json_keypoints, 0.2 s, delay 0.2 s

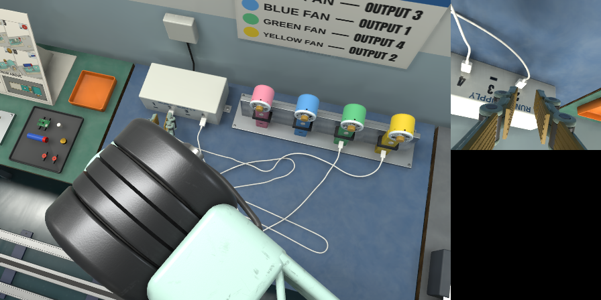R 831 -631 90, 21 -72 -67, 96 27 1, 29. Base. Camera 480 -255 1060, 15 -31 -94, -97 -21 -9
{"arm": {"points": [806.4, -545.5, 169.6, 807.4, -638.0, 89.4, 854.6, -624.9, 89.8]}, "base": [0.0, 0.0, 0.000]}

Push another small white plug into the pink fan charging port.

{"arm": {"points": [757.9, -525.1, 170.5, 787.7, -613.4, 91.8, 824.9, -590.6, 92.5]}}
